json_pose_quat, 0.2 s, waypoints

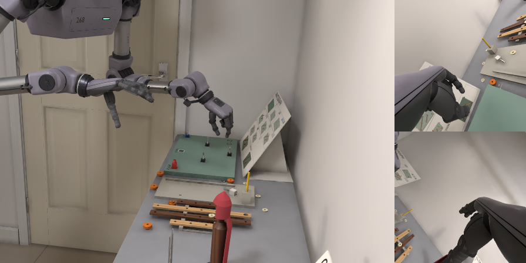R 351 -149 346, 70 7 -71, 60 48 64, 96, tips 15 -12 123, 26 105 124, 5 106 125, -16 106 122, -40 102 103. L 413 342 164, 12 23 -97, -99 9 -10, 15, tips 15 -25 124, 22 -68 126, 5 -43 74, -11 -40 66, -27 -37 59. Base. Camera 1064 -1125 690, -44 84 -31, 88 48 6
{"right": {"position": [0.351, -0.149, 0.346], "rotation": [0.310, 0.458, 0.803, 0.224], "gripper": 0.096, "thumb": [0.015, -0.012, 0.123], "index": [0.026, 0.105, 0.124], "middle": [0.005, 0.106, 0.125], "ring": [-0.016, 0.106, 0.122], "little": [-0.040, 0.102, 0.103]}, "left": {"position": [0.413, 0.342, 0.164], "rotation": [0.124, -0.674, 0.726, 0.045], "gripper": 0.015, "thumb": [0.015, -0.025, 0.124], "index": [0.022, -0.068, 0.126], "middle": [0.005, -0.043, 0.074], "ring": [-0.011, -0.040, 0.066], "little": [-0.027, -0.037, 0.059]}, "base": [0.000, 0.000, 0.000]}

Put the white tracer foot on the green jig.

{"right": {"rotation": [0.309, 0.457, 0.803, 0.225]}, "left": {"position": [0.445, 0.299, 0.158], "rotation": [0.200, -0.523, 0.828, 0.044], "ring": [-0.012, -0.040, 0.065]}}
